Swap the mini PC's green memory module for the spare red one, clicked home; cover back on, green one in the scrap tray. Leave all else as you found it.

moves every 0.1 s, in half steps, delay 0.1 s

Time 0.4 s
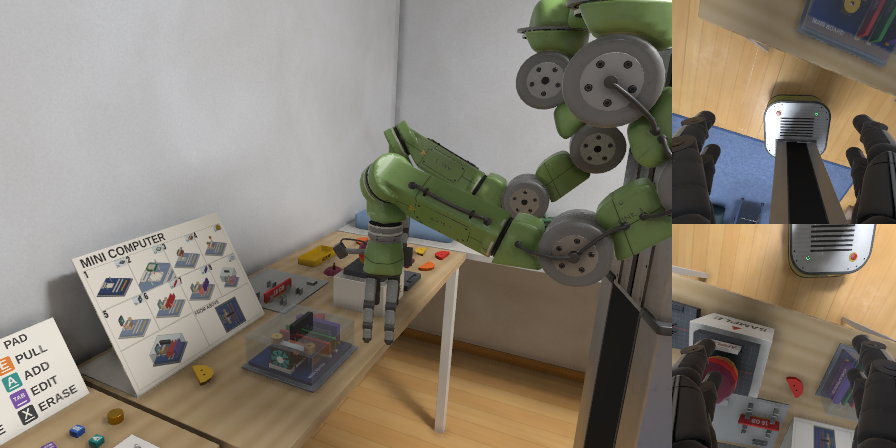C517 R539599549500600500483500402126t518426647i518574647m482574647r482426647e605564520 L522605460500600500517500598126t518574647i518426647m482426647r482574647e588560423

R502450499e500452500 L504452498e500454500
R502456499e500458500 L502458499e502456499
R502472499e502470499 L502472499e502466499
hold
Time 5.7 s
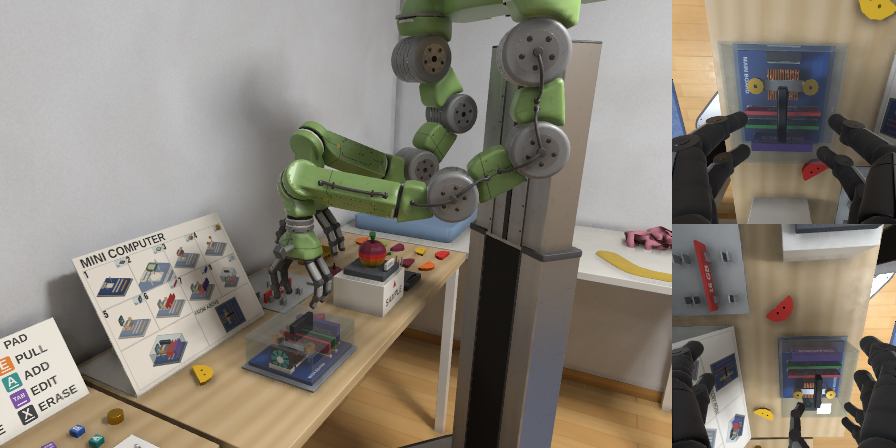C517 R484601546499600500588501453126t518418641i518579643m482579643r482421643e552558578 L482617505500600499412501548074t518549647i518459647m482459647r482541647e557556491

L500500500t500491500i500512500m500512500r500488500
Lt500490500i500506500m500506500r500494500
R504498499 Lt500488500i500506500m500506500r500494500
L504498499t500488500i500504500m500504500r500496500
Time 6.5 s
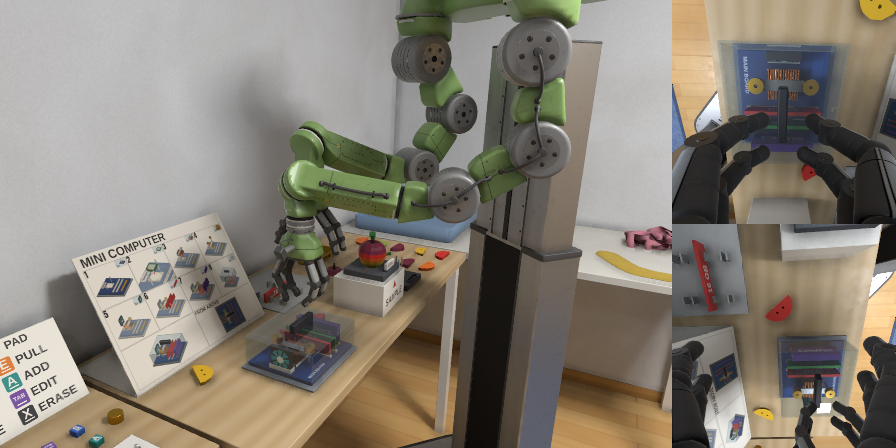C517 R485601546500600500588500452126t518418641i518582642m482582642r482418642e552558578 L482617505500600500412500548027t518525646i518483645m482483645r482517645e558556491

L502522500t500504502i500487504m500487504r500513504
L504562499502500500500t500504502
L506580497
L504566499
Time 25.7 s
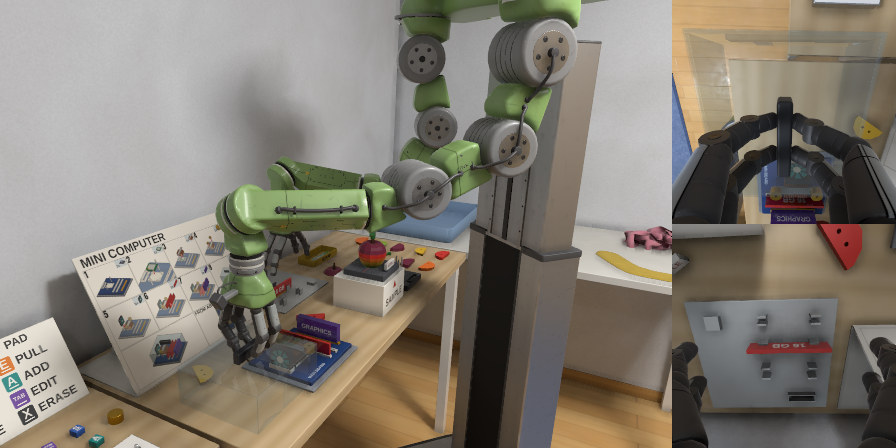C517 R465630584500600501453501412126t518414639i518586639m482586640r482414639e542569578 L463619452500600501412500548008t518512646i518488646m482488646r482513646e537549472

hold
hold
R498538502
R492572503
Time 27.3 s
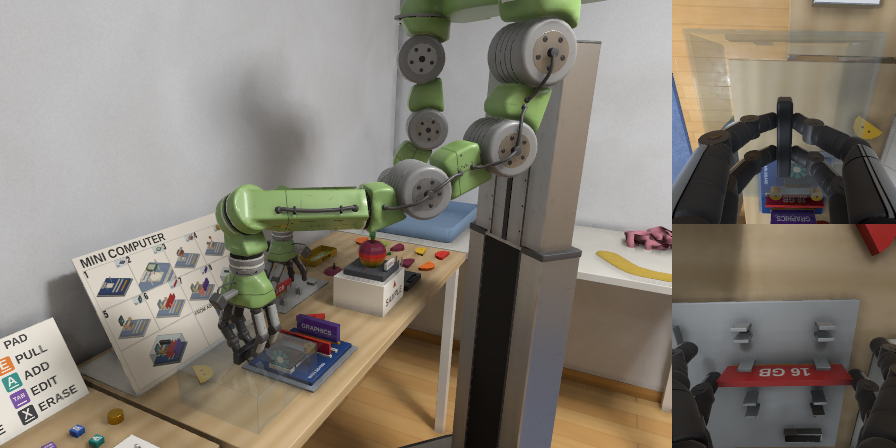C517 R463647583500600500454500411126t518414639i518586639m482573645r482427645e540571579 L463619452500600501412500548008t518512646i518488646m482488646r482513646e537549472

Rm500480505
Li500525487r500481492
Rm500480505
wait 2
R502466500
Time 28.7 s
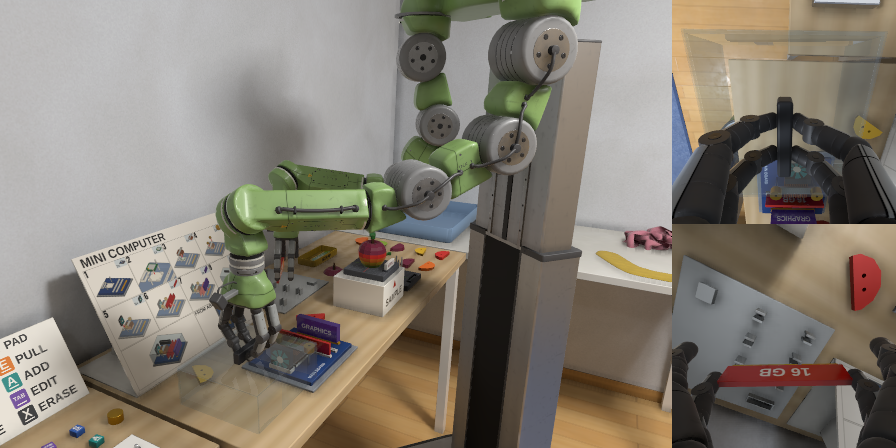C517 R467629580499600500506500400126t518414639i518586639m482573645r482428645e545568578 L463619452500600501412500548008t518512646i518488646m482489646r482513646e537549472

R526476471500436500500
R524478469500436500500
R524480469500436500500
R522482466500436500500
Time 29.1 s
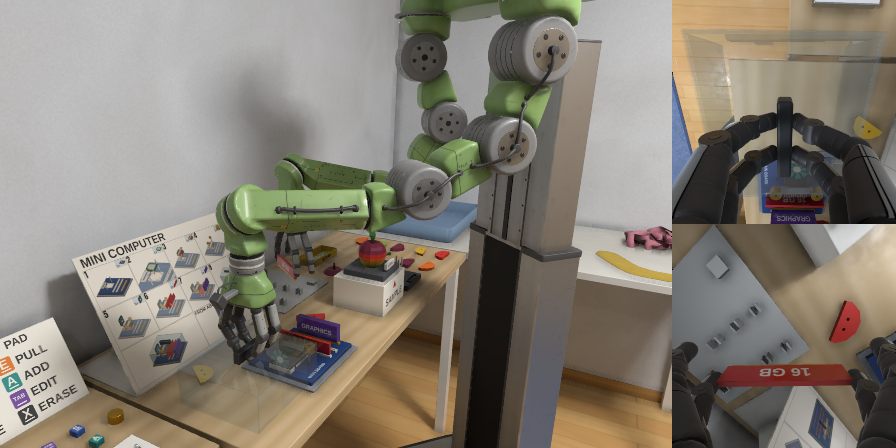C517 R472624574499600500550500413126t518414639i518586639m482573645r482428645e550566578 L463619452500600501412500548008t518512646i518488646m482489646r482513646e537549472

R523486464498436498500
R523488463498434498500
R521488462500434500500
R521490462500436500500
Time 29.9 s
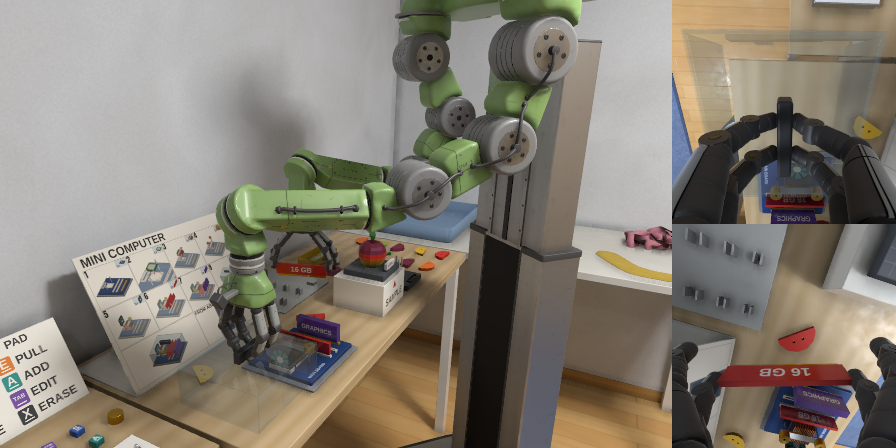C517 R480619559500600500599500490126t518414639i518586639m482572645r482428645e554563578 L463619452500600501412500548008t518512646i518488646m482489646r482513646e537549472

R513496459500436500500
R513498459498436500500
R511498459498436500500
R511500457500436500500
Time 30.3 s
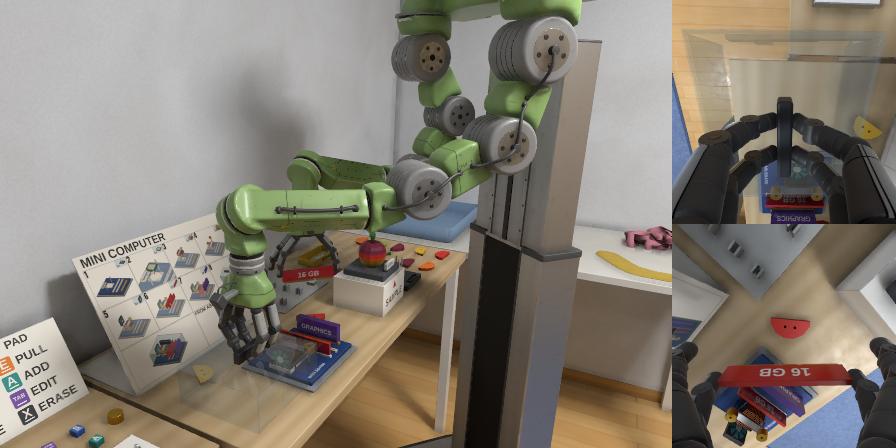C517 R482618550500600500593500536126t518414639i518586639m482572645r482428645e554562579 L463619452500600501412500548008t518512646i518488646m482489646r482513646e537549472

R509498457500436500500
R509500457498436500500
R509502459498436500500
R507504459500436500500
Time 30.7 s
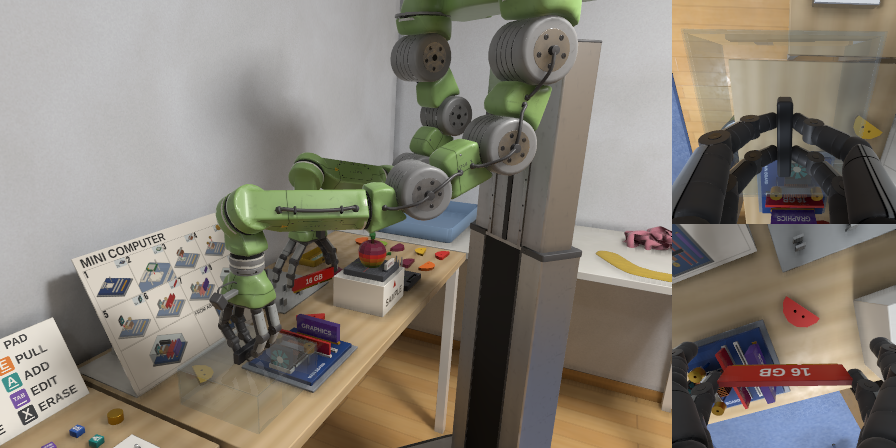C517 R484619541500600500567500574126t518414639i518586639m482572645r482428645e552561578 L463619452500600501412500548008t518512646i518488646m482489646r482513646e537549472

R505502458500436500500
R505504458498436500500
R505504458498436500500
R505506458498436500500
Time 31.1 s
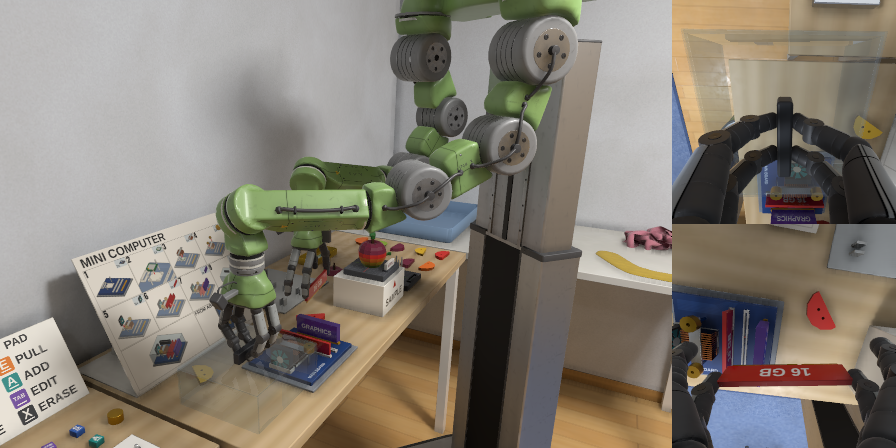C517 R485620532500600500526500597126t518414639i518586639m482572645r482428645e549561575 L463619452500600501412500548008t518512646i518488646m482489646r482513646e537549472

R503506458500436500500
R501508458500436502500
R501510458498436500500
R501512460498436500500
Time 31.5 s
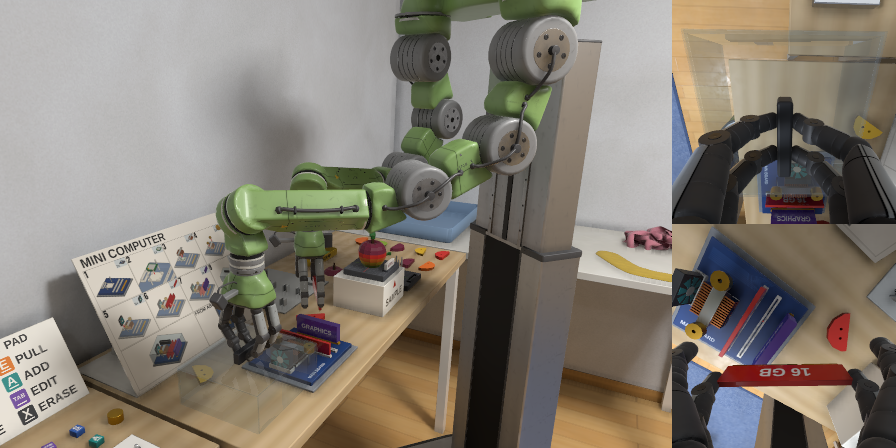C517 R485622523500600501479499598126t519414639i518586639m482572645r482428645e545560572 L463619452500600501412500548008t518512646i518488646m482489646r482513646e537549472

R499512460498436500500
R499514462500436500500
R498518464500436500500
R498526469498438500500
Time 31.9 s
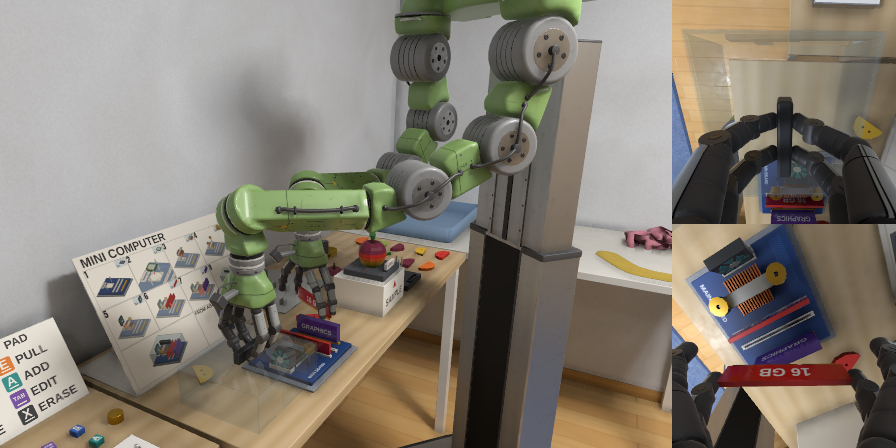C517 R485625514500600501437500578126t518414639i518586639m482572645r482428645e541559567 L463619452500600501412500548008t518512646i518488646m482489646r482513646e537549472

R497532475498444502500e486494482 Le496500500
R500522486498466502500
R500506496
R502500502500498500500
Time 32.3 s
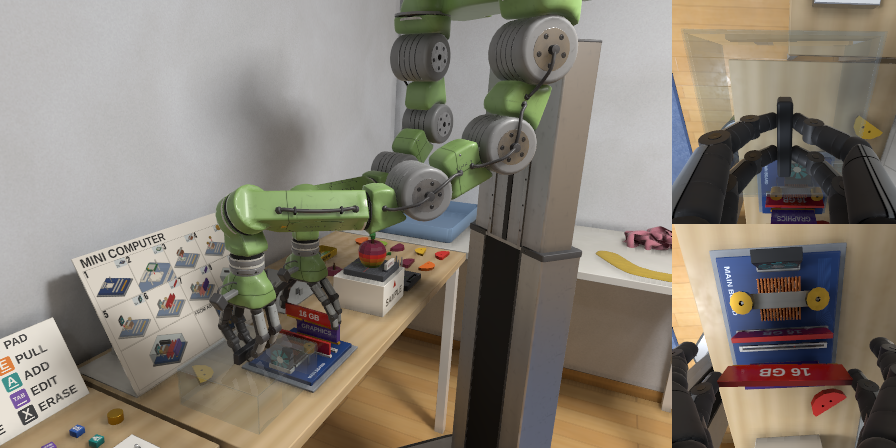C517 R484630508500600500413500549126t519414639i518586639m482572645r482428645e538558563 L463619452500600501412500548008t518512646i518488646m482489646r482513646e538550472

R501498504500500500500
R502498502
hold
hold
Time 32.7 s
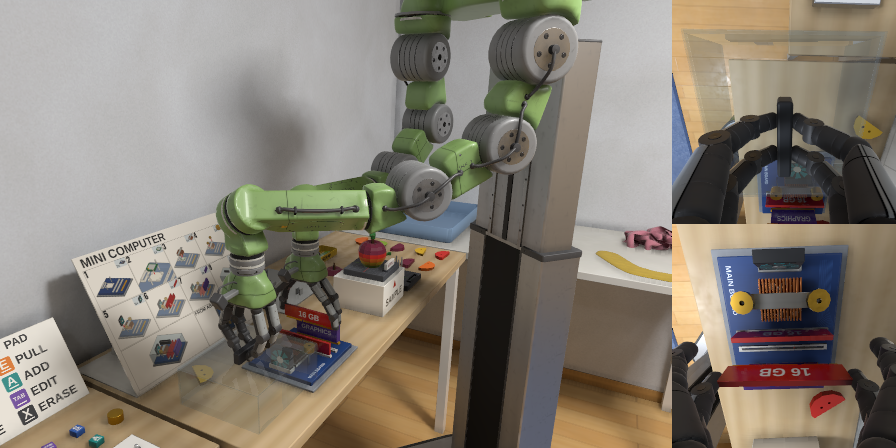C517 R484631508500600500412500548126t518414639i518586639m482572645r482428645e538558563 L463619452500600501412500548008t518512646i518488646m482489646r482513646e538550472

R504520500502498502500
R506542501503496504500
R506548501503498506500
R504540500
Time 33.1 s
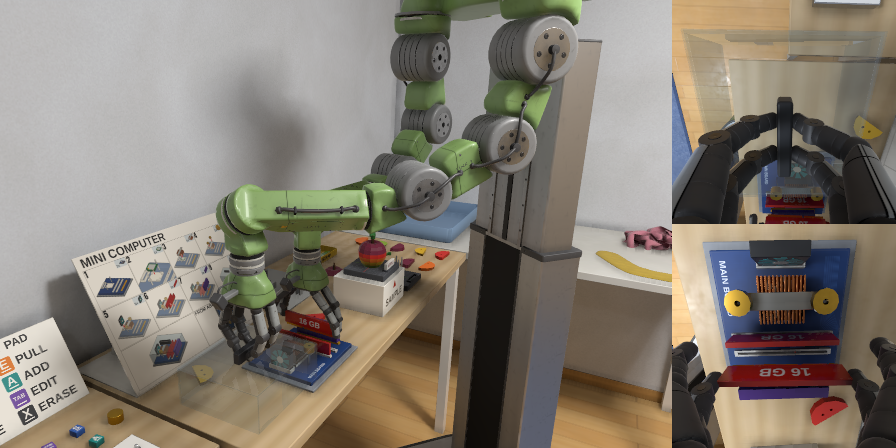C517 R484636508498600502412497547126t518414639i518586639m482572645r482428645e538559563 L463619452500600501412500548008t518512646i518488646m482489646r482513646e537550472

R504532500500500504500
R504522500
R502510500
R504504500
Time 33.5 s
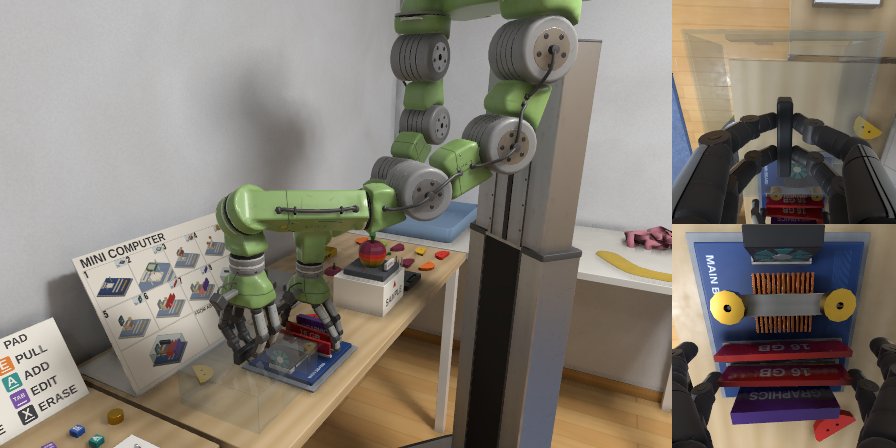C517 R485643508496600502412495547126t519414639i518586639m482572645r482428645e538561563 L463619452500600501412500548008t518512646i518488646m482489646r482513646e537550472

R504502500498500498500
R504502500499500496500
R502502502497500496500
R502504502497500494500
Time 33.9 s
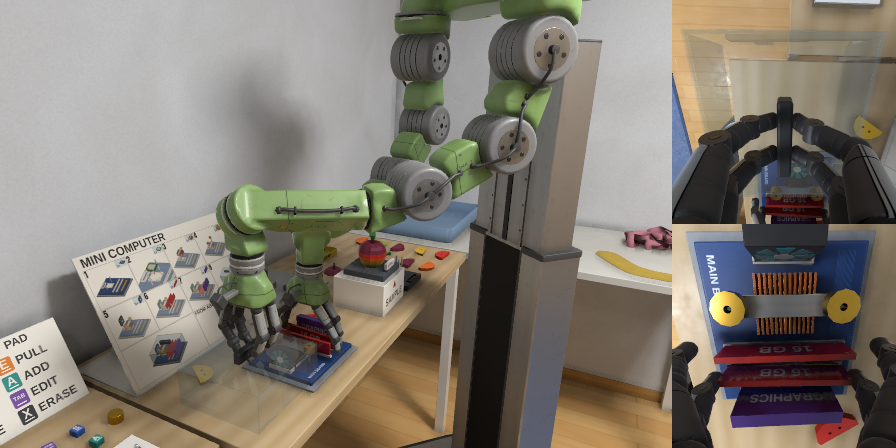C517 R485643508497600501412497547126t518414639i518586639m482573645r482428646e538561562 L463619452500600501412500548008t518512646i518488646m482489646r482513646e537550472

hold
hold
Lr500480491
hold
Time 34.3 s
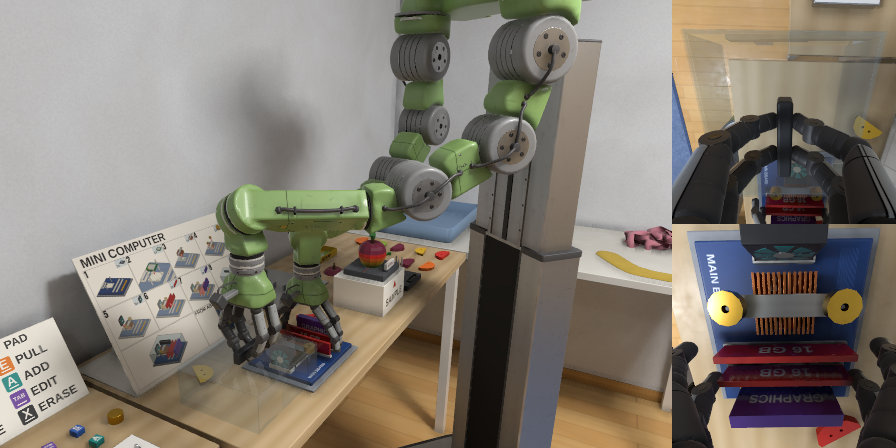C517 R485644508500600500412500547126t518414639i518586639m482573645r482428646e537561562 L463619452500600501412500548008t518512646i518488646m482489646r482513646e537550472

Rm500506498r500493498
Rm500514494r500486495
Rm500520490r500483492
Rm500514493r500489495
R500498502m500501500r500499500
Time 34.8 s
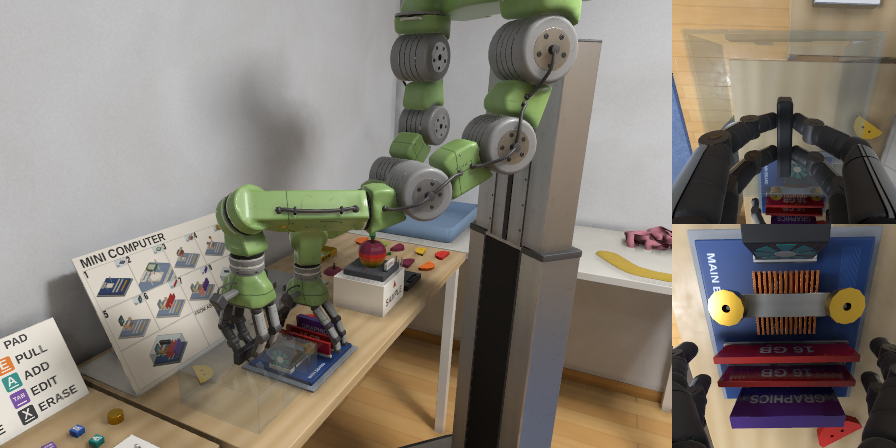C517 R485644508500600500412500547126t518414639i518586639m482588638r482415640e537561562 L463619452500600501412500548008t518512646i518488646m482489646r482513646e537550472

Rm500493505r500504503
Rm500492505
hold
hold
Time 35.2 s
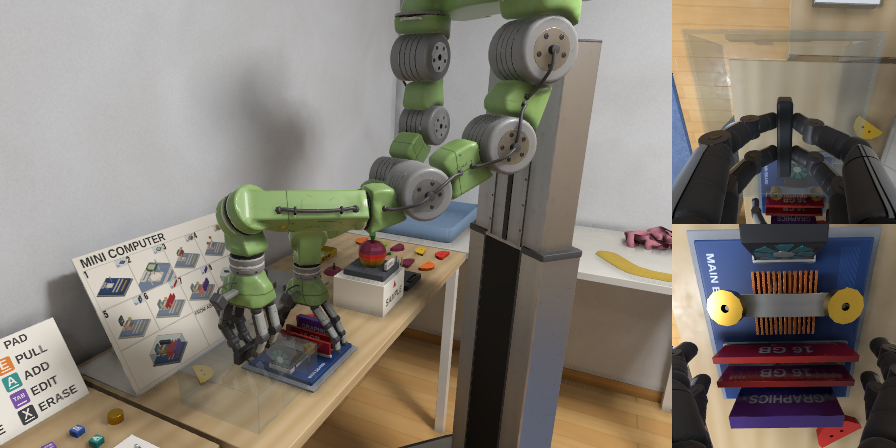C517 R485644508500600500412500547126t518414639i518586639m482584642r482417642e537561562 L463619452500600501412500548008t518512646i518488646m482489646r482513646e537550472

Rm500499501
hold
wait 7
R502474502t500502502i500498501m500502498r500499498
R502452502
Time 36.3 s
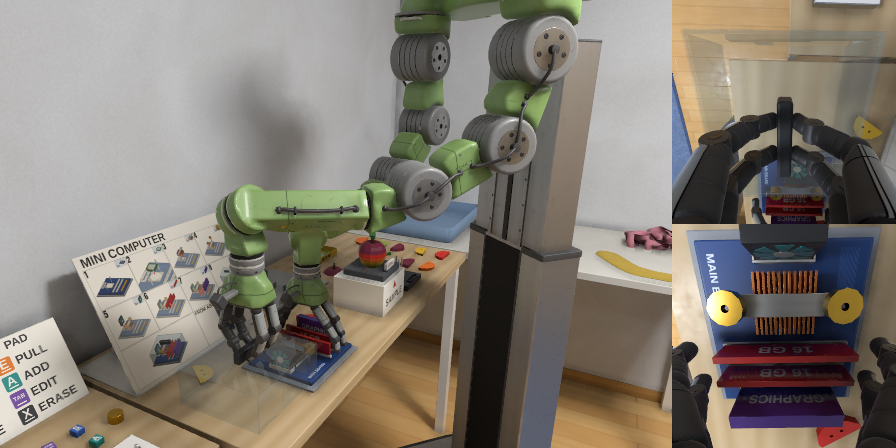C517 R485644508500600500412500547126t518414639i518586639m482583643r482417642e537561562 L463619452500600501412500548008t518512646i518488646m482489646r482513646e537550472

R502462502t500502501
R502486502m500501499
hold
hold
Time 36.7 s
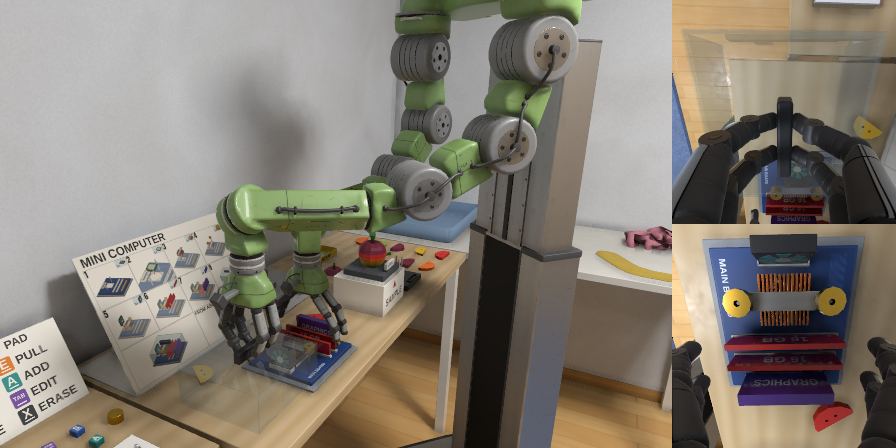C517 R485637508500600500412500547126t518416640i518585640m482584641r482416641e538560563 L463619452500600501412500548008t518512646i518488646m482489646r482513646e537550472

Rm500494504r500506505
Rm500486505r500517506
Rm500485506r500516506
Rm500489503r500510502
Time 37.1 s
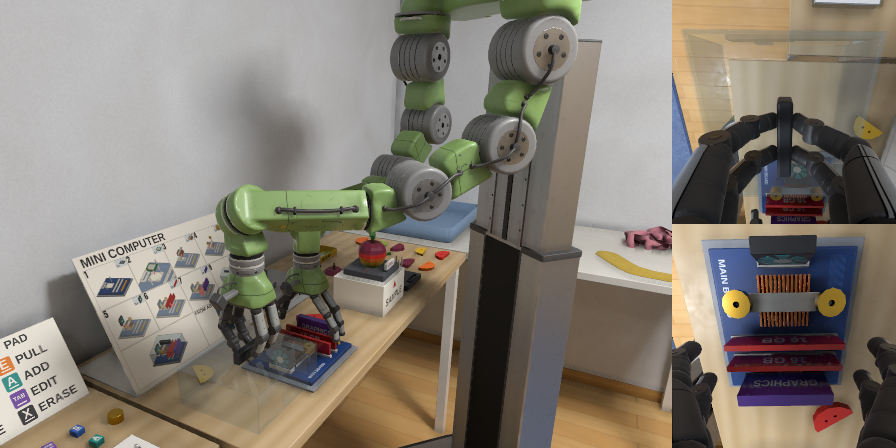C517 R485638508500600500412500547126t518416640i518585640m482576645r482426646e538560563 L463619452500600501412500548008t518512646i518488646m482489646r482513646e537550472

Rm500490502r500509501
Rm500492501r500508501
Rm500492500r500509500
Rm500493500r500508500
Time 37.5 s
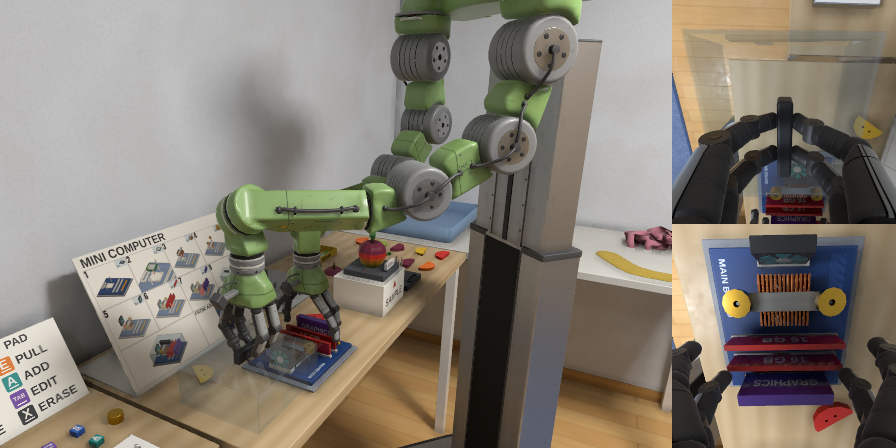C517 R485638508500600500412500547126t518416640i518585640m482563647r482438647e538560563 L463619452500600501412500548008t518512646i518488646m482489646r482513646e537550472

Rm500493499r500507499
Rm500494499
hold
hold
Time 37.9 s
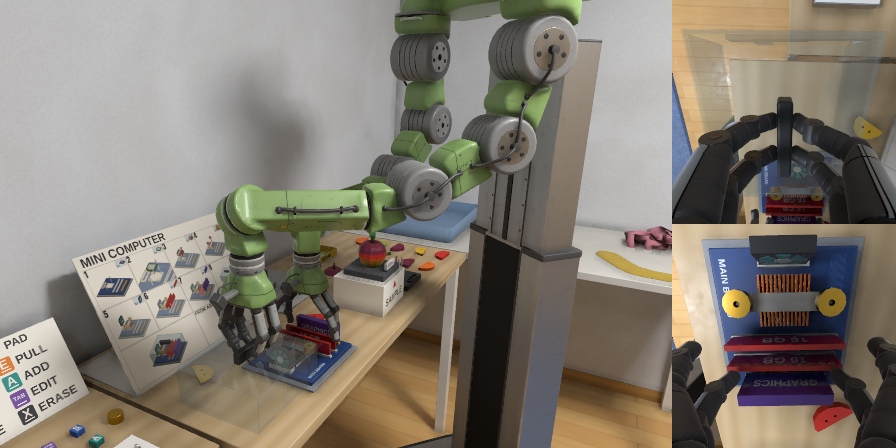C517 R485638508500600500412500547126t518416640i518585640m482554646r482446646e538560563 L463619452500600501412500548008t518512646i518488646m482489646r482513646e537550472

R500504502
R498510502500502500500
R498514500498502500500
R499516496
R500520498498500502500m500501501r500500501
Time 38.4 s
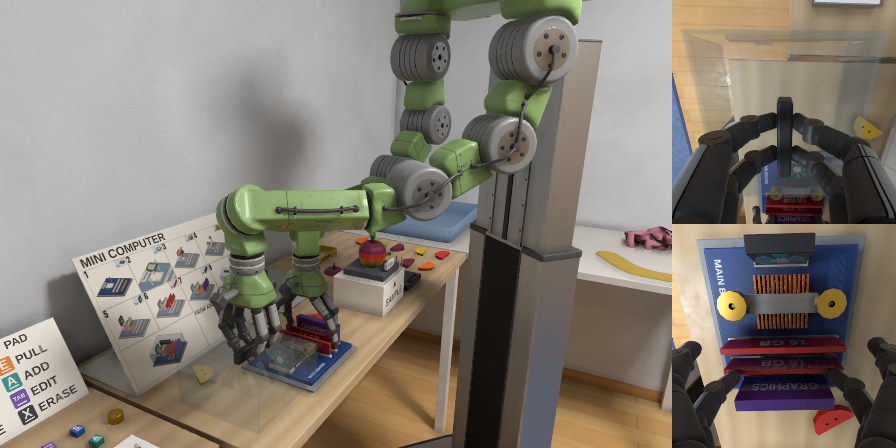C517 R484639508500600500412500548126t518416640i518585640m482554646r482446646e537560563 L463619452500600501412500548008t518512646i518488646m482489646r482513646e537550472

R500526498498500504500m500501502r500499502
R502532500496500501500
R504538502m500501502r500500503
Rm500502502r500501503 Lt500481491i500524488m500522489
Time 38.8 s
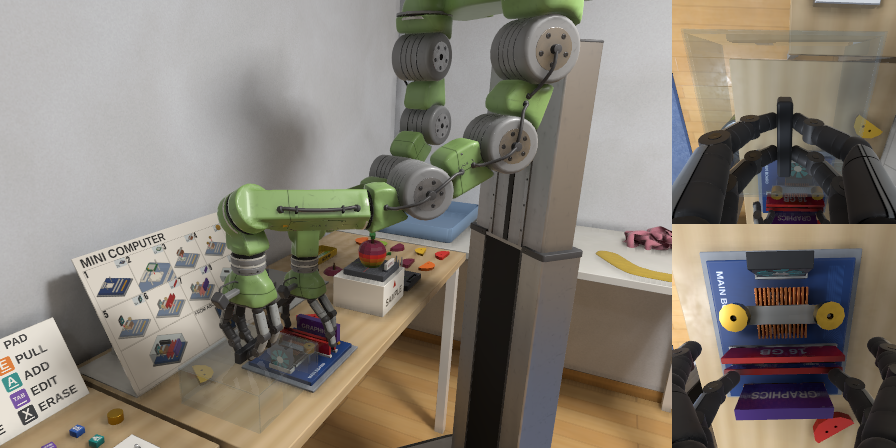C517 R483639506499600498412500547126t518416640i518585640m482554646r482446646e536560561 L463619452500600501412500548008t518512646i518488646m482489646r482513646e537550472

R507538509498502502500
hold
R507536509
R509528511500500500500
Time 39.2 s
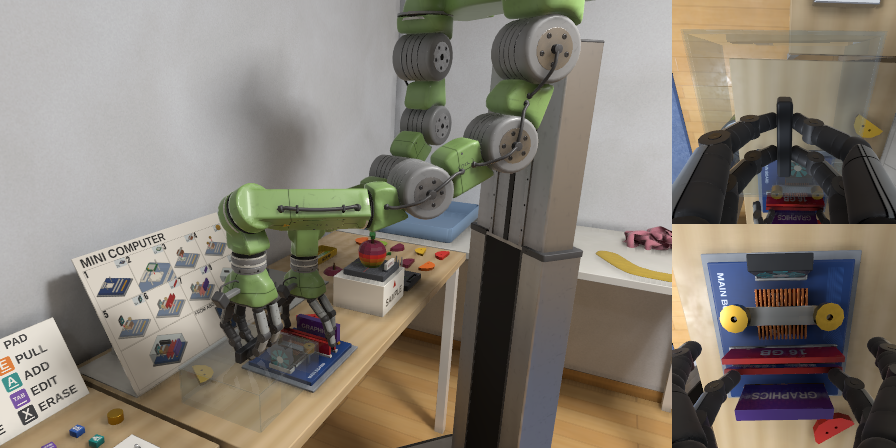C517 R483639506499600497412500547126t518416640i518585640m482554647r482446647e536560561 L463619453500600500412499548008t519512646i518488646m482489646r482513646e537550472

R510516515502500498500
R510506517504502499500
R510498515m500501499r500499498
R509490511m500501497r500498496
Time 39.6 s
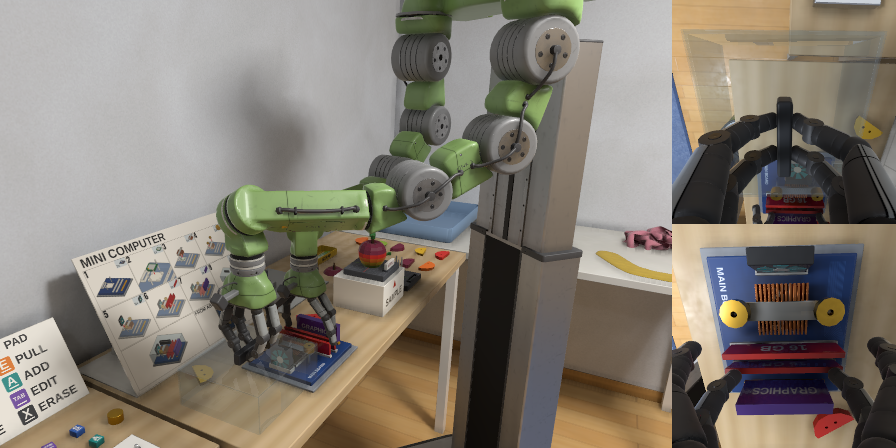C517 R483639507500600500412500548126t518416640i518585640m482554648r482446648e536560562 L463619452500600501412500548008t519512646i518488646m482489646r482513646e537550472

R505482505m500502496r500494495
R502482502m500501499r500498499
R504492502500500500500m500500501r500500501
R502498500r500503502
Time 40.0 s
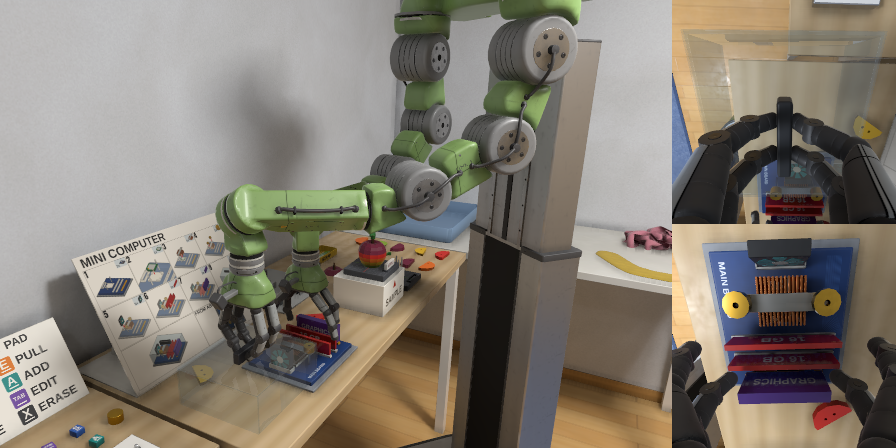C517 R484636509500600500412500548126t518416640i518585640m482555645r482443644e538560563 L463619452500600501412500548008t519512646i518488646m482489646r482513646e537550472

hold
hold
hold
hold
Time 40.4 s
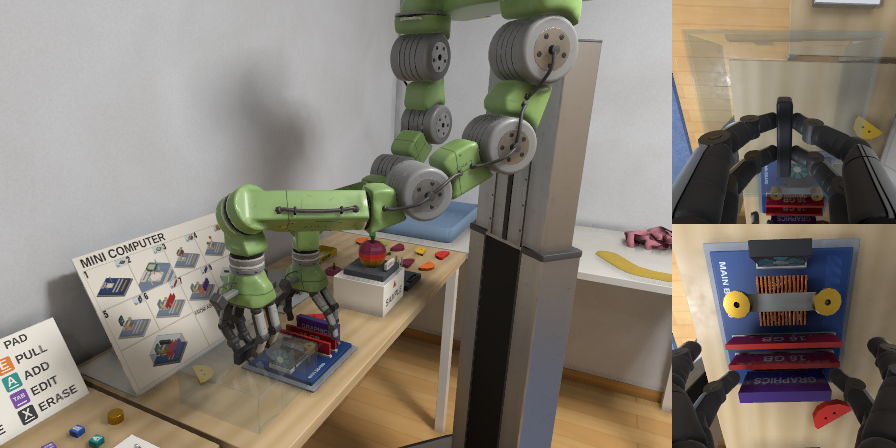C517 R484636508500600500412500548126t518416640i518585640m482554646r482446646e538560563 L463619452500600501412500548008t519512646i518488646m482489646r482513646e537550472

hold
hold
hold
hold
R502510502
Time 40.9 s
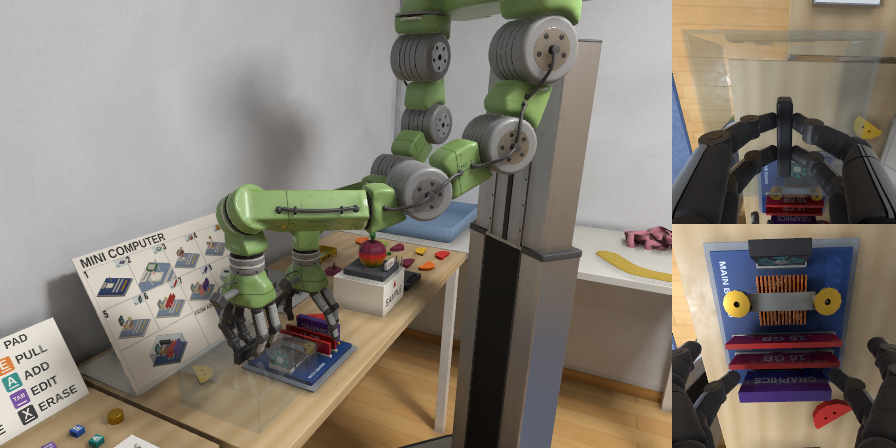C517 R484636508500600500412500548126t518416640i518585640m482554646r482446646e538560563 L463619452500600501412500548008t519512646i518488646m482489646r482513646e537550472

R502520502
R502524500498500502500
R500524496
R500528496496500501500r500500501
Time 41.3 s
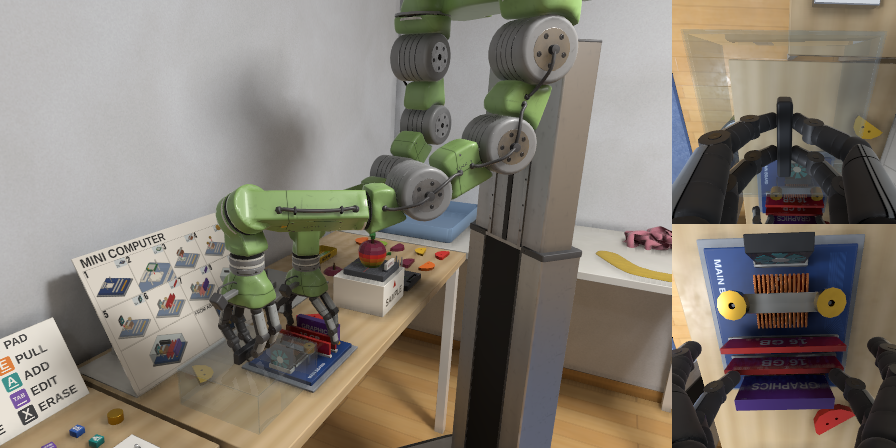C517 R484639508500600499412500548126t518416640i518585640m482554646r482446646e538561563 L463619452500600501412500548008t519512646i518488646m482489646r482513646e537550472

R500536498496500501500m500500502r500500502
R502544502496500501500
R503548504m500498503r500502503
R505550505498500502500m500496504r500504504
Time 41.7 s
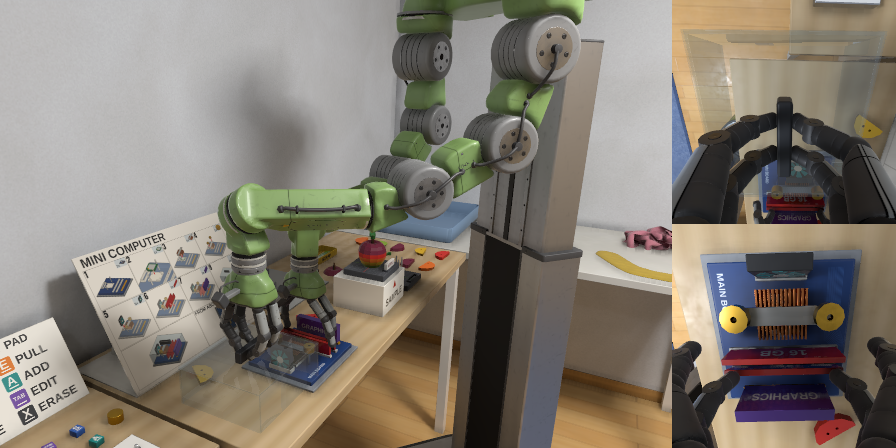C517 R483639506498600497412500548126t518416640i518585640m482554645r482445645e536561562 L463619453500600500412499548008t519512646i518488646m482489646r482513646e537549472

Rm500494504r500507505
hold
R494504497500500500500
R494504497500500500500
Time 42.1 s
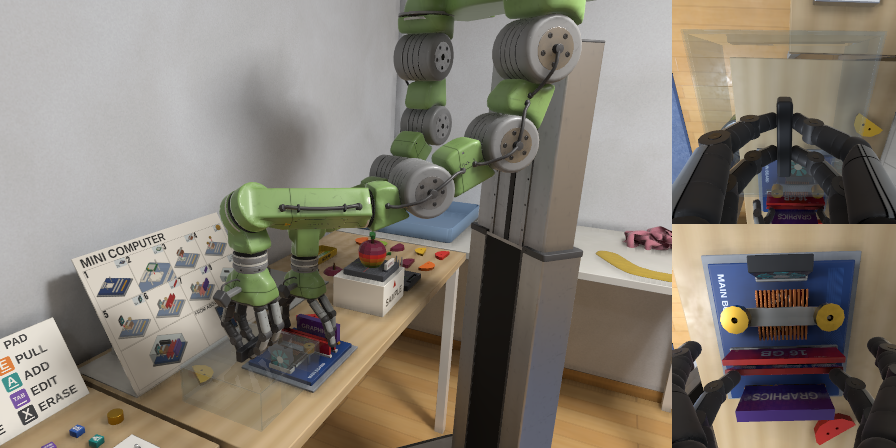C517 R483639506498600497412500548126t518416640i518585640m482555647r482446647e535560561 L464618453499600500412499548008t519512646i518488646m482489646r482513646e537550472

Rm500500498r500499498 L496500498
R502502500
Rm500508496r500492495
R504488500m500506498r500495498
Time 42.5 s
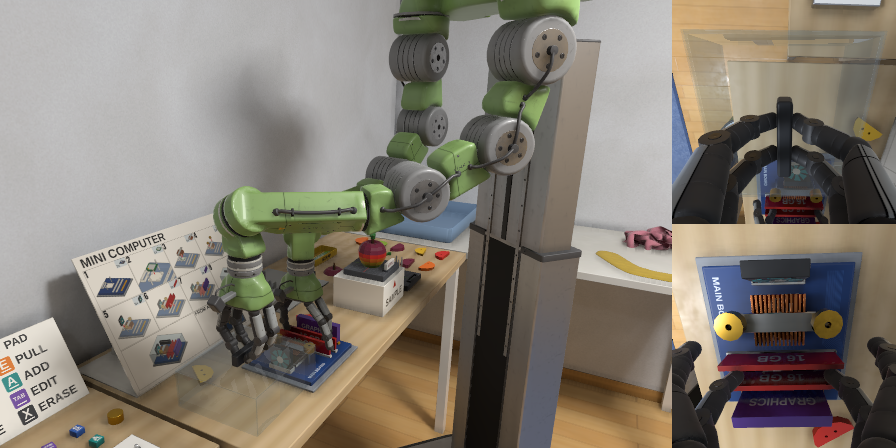C517 R482641505500600498412501548126t518416640i518585640m482550647r482449648e536561561 L462620452500600501412500548008t519512646i518488646m482489646r482513646e537550472

R506472503502500502500m500498501r500501501
R502458514504504500500t500502503i500504497m500506502r500492503
R499452540502512500500t500500501i500511493m500518502r500480500
R498462568500522498500t500496498i500517489m500527495r500475495 L500498500
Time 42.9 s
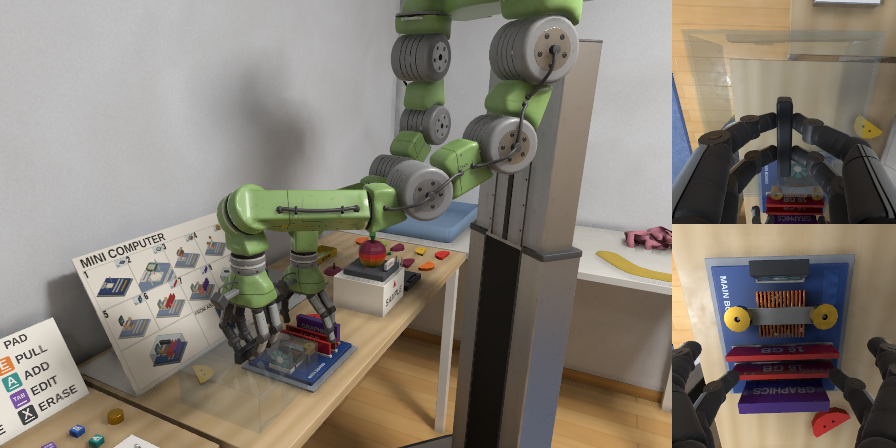C517 R482635506498600498413499549126t518416641i518585640m482555647r482443647e537560562 L463619452500600501412500548008t519512646i518488646m482489646r482513646e537550472

R497476590500530498500t500497497m500522493r500481493
R496488600500534500500t500500499i500506496
R495494604500536500500i500499500
R493496602500536500500i500497502 L506490513
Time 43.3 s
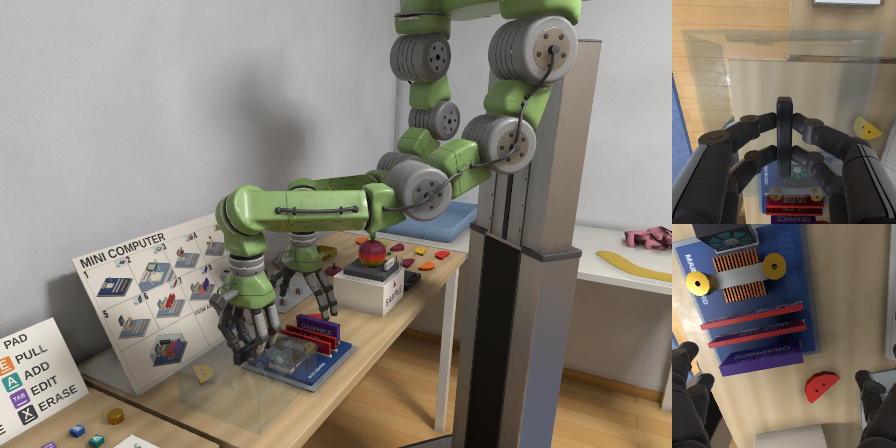C517 R481630523498600498424500565126t518414640i518601630m482582642r482418642e543560571 L463619452500600501412500548008t519512646i518488646m482489646r482513646e537550472

R493498602502536498500i500496502r500499499 L521474543
R491496602502534500500i500496502 L535462577
R493494602502534500500i500495503 L542466598
R495494604502536500500i500496503 L545474608
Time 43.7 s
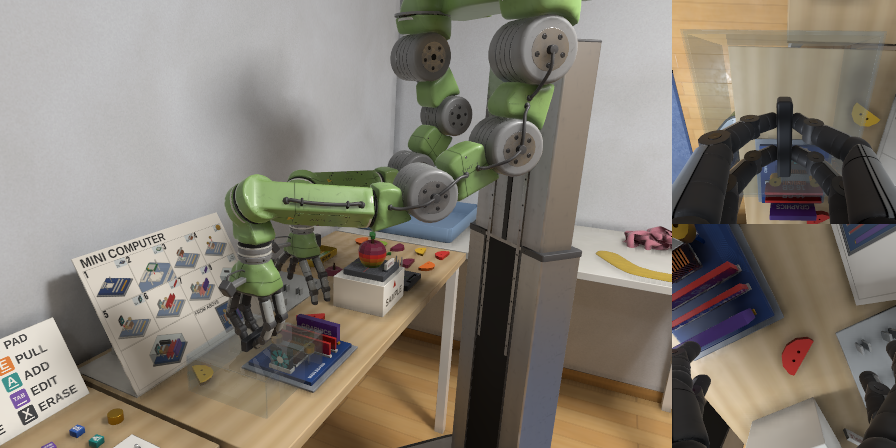C517 R479629544499600498443501582126t518416640i518595633m482584641r482417641e551560577 L466615460500600500412499548008t519512646i518488646m482489646r482513646e542552476

R493494604502536500500i500496503 L545480610
R491494602500534500500i500495503 L543482610500500500500
R492490600502528500500i500495503 L541484608
R493490588502520500500i500495503 L539490606
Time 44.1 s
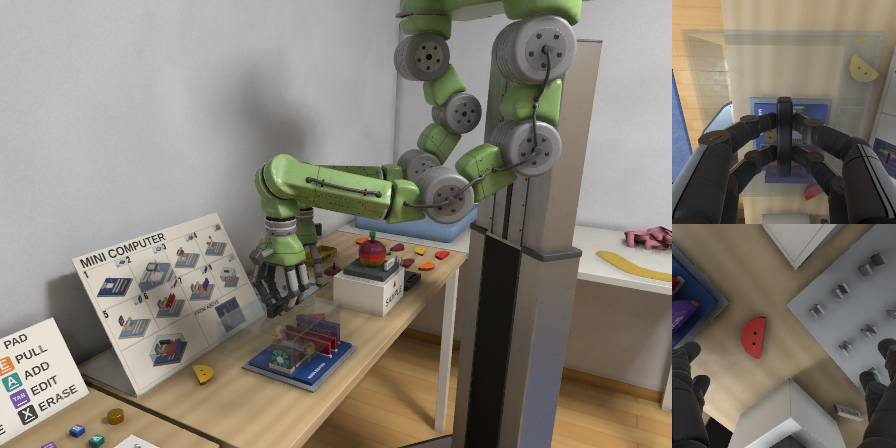C517 R478627565498600498465502594126t518416640i518591636m482584641r482416640e555559578 L475610483499600500412499548008t519512646i518488646m482489646r482513646e552555484

R496492552i500495503 L536504599
L530516580
Ri500498502 L519514545
hold
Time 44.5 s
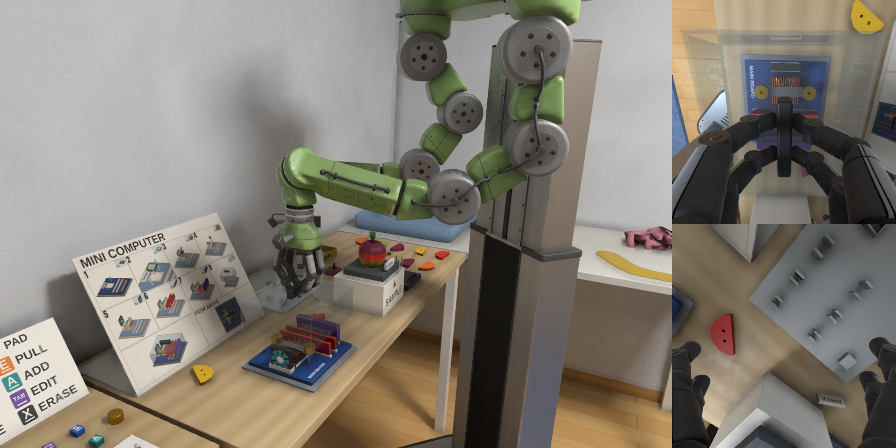C517 R476626577498600498473502596126t518416640i518585639m482584641r482416640e555559578 L482611503499600499412500548008t519512646i518488646m482489646r482513646e558557490

R502500498
hold
hold
R502498500
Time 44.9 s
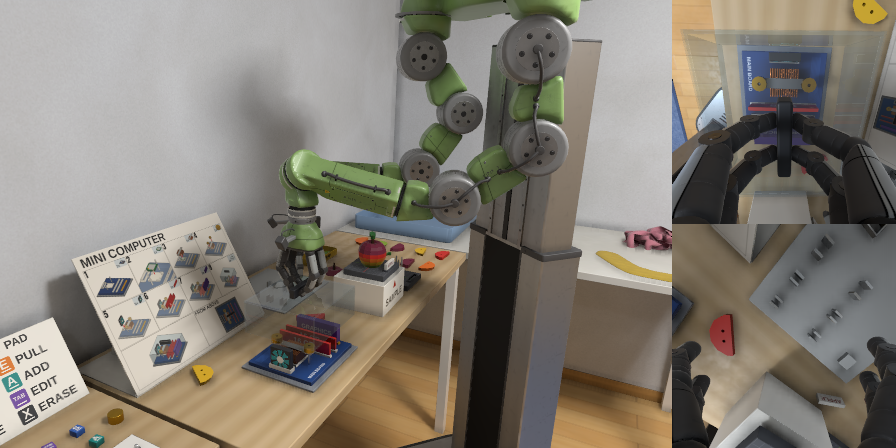C517 R476626577498600499473501596126t518416640i518585640m482584641r482416640e555559578 L482612505499600500412500548008t519512646i518488646m482489646r482513646e558557490

hold
L504496500
hold
hold
L502530496500502500500
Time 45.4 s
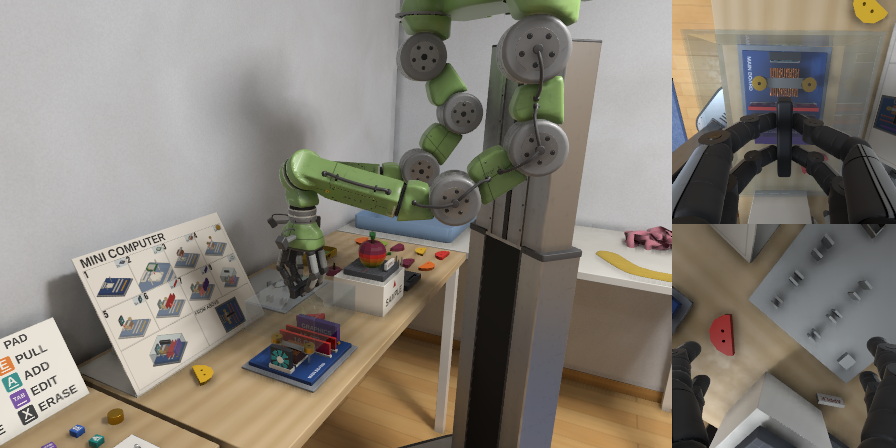C517 R476626577498600499473501596126t518416640i518584641m482584641r482416640e555559578 L483612505499600500412500548008t519512646i518488646m482489646r482513646e558557490

L502562496500504500500
L502574496
L502564498
L502550498
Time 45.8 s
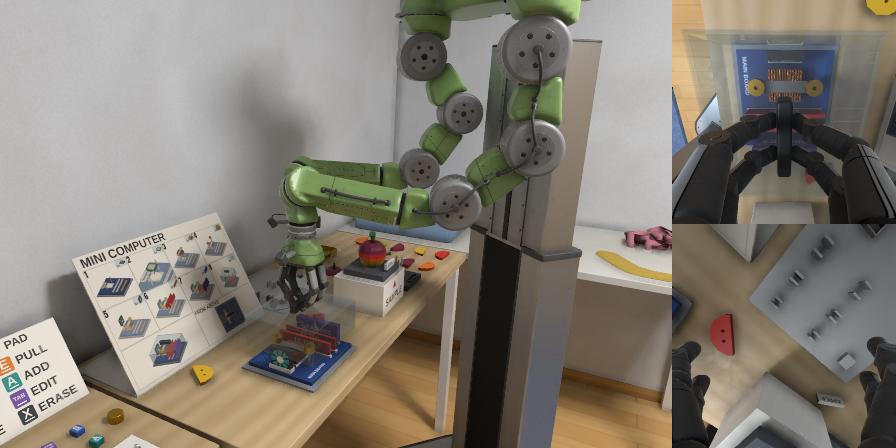C517 R476626577498600499473501596126t518416640i518584641m482584641r482416640e555559578 L483622504500600500413500549008t519512646i518488646m482489646r482513646e559560490

L502536498
L502524498
L504520499
hold
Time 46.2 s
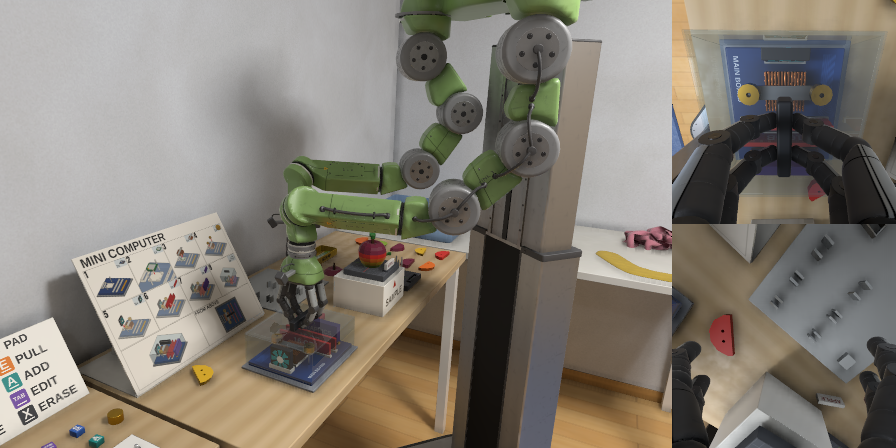C517 R476626577498600499473501596126t518416640i518584641m482584641r482416640e555559578 L483631504500600500413500549008t519512646i518488646m482489646r482513646e559562490

L502502500
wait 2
L502502498t500490495i500513494m501512495r501489496
Lt500499500i500501500m500501500r500499500
Lt500501500i500499500m500499500r500501500
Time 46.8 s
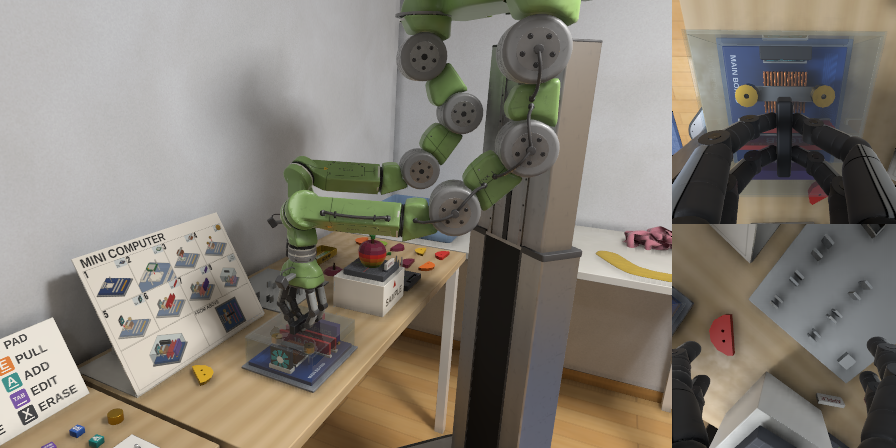C517 R476626577498600499473501596126t518416640i518584641m482584641r482416640e555559578 L483632504499600500413499549009t519512646i518487646m482488646r482513646e558562490

Lt500501500i500499500m500499500r500502500
Lt500502500i500498500m500498500r500502500
Lt500502500i500497500m500497500r500503500
Lt500509500i500490500m500490500r500509500
Lt500517500i500483500m500482500r500517500
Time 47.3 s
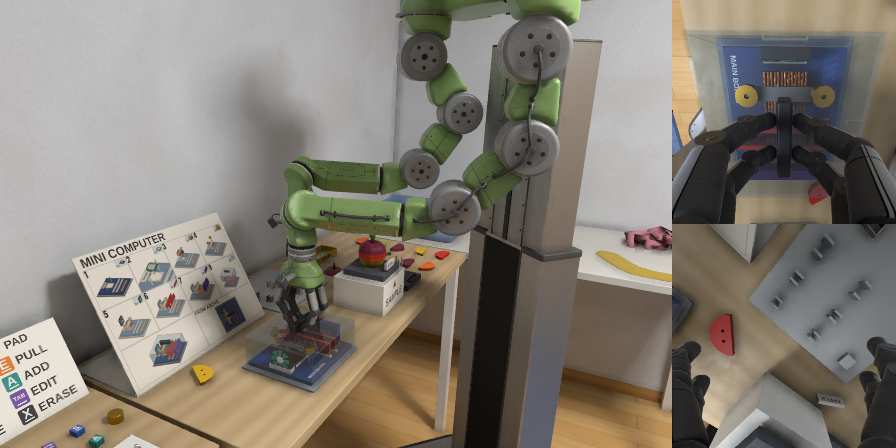C517 R476626577498600499473501596126t518416640i518584641m482584641r482416640e555559578 L483632504499600500413499549015t519515646i518485646m482486646r482516646e558562490

L504502500t500524499i500476499m500475499r500524499
Lt500525498i500474499m500472499r500526499
Lt500510499i500478498m500477498r500521498
Lt500499501i500485499m500484499r500508500
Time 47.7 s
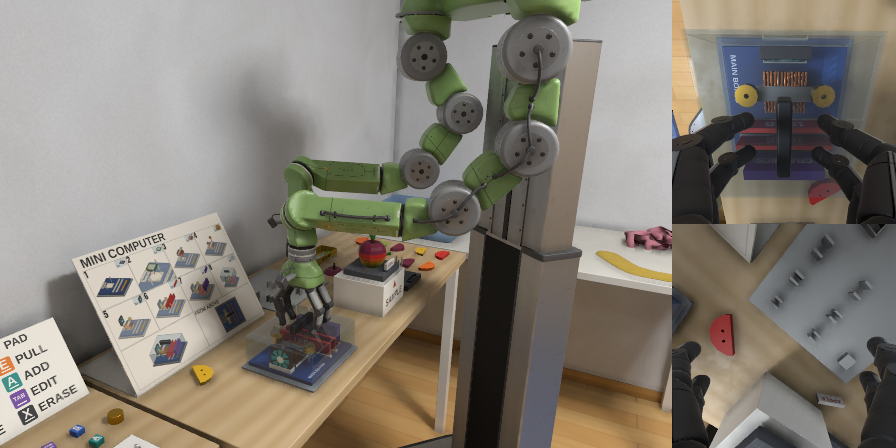C517 R476626577498600499473501596126t518416640i518584641m482584641r482416640e555559578 L483632504500600500413500549067t519542645i518460645m482460645r482541646e558562490

L504480499m500492499r500496501
L506444497i500505502m500505502r500491502
L520424488t500495500i500512502m500512502r500490501
L543430475t500488498i500523500m500523500r500483498
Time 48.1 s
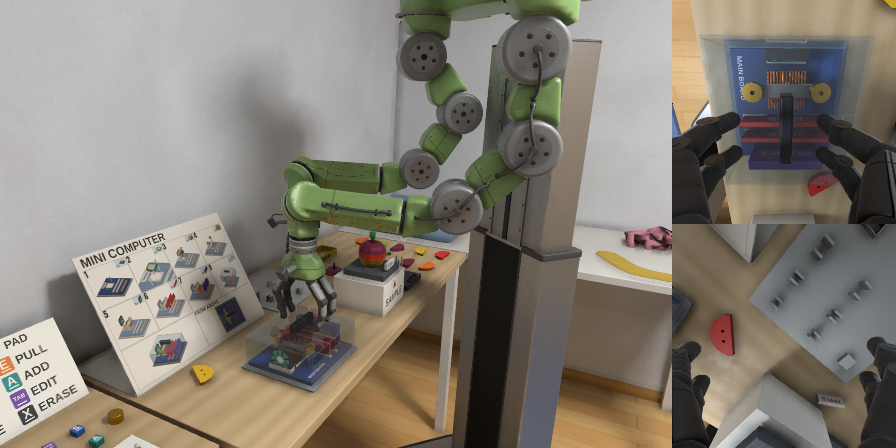C517 R476626577498600499473501596126t518416640i518584641m482584641r482416640e555559578 L483625504499600500413499549070t519538647i518453646m482452645r482540646e559562490

L563442465t500501500i500504501m500504501r500499500
L569448462t500502500i500502500m500502500r500500501
L569448462t500506501i500496501m500497501r500507501
L567446464498502498500i500499500
